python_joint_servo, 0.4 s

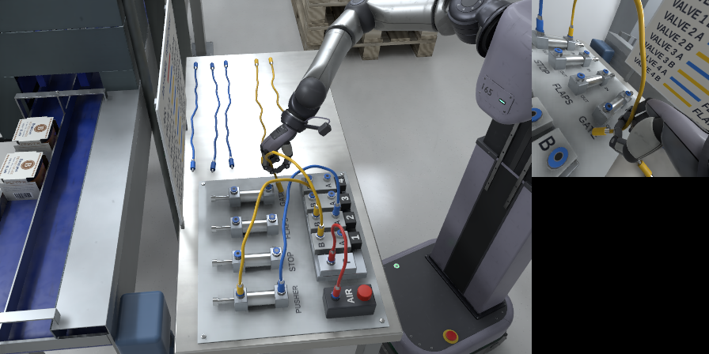R joints 52 62 110 105 46 47 -115, 536 -178 53, 4 28 -96, 99 -12 0, 0, tips 14 35 91, 17 43 92, 5 38 52, -8 36 47. Torso joints 846. Base. Camera 897 544 893, -29 -62 -73, -91 42 -1
arm.servo_j([0.911, 1.089, 1.927, 1.835, 0.802, 0.827, -2.011])
arm.gripper.move(0.000)
arm.move_thumb(0.014, 0.035, 0.091)
arm.move_index(0.017, 0.043, 0.092)
arm.move_middle(0.005, 0.038, 0.052)
arm.move_ring(-0.008, 0.036, 0.047)
torso.move(0.846)
base.move(0.000, 0.000, 0.000)

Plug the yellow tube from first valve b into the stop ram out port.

arm.servo_j([0.918, 1.121, 1.887, 1.871, 0.704, 0.920, -1.991])
arm.move_thumb(0.016, 0.046, 0.085)
arm.move_index(0.018, 0.033, 0.085)
arm.move_ring(-0.008, 0.035, 0.048)
